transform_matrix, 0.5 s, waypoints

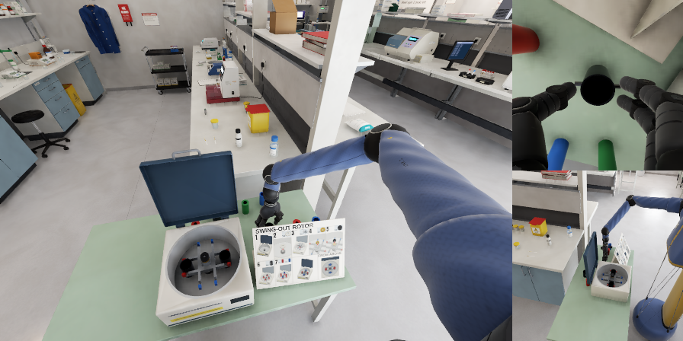R 761 -214 87, -1 -1 -100, -34 94 0, 61, tips 0 -43 177, 15 41 178, -15 41 178. Base. Head -11 40. Camera 143 -23 1021, 75 -14 -65, -19 -98 0
matrix: -0.941 -0.340 -0.007 0.761 -0.339 0.941 -0.007 -0.214 0.009 -0.004 -1.000 0.087; gripper: 0.061; thumb: 0.000 -0.043 0.177; index: 0.015 0.041 0.178; middle: -0.015 0.041 0.178
base: 0.000 0.000 0.000
head: -0.192 0.698

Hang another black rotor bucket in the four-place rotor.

matrix: -0.941 -0.339 0.001 0.762 -0.339 0.941 -0.008 -0.213 0.002 -0.007 -1.000 0.082; gripper: 0.051; thumb: 0.000 -0.038 0.177; index: 0.015 0.036 0.178; middle: -0.015 0.036 0.178
head: -0.190 0.698
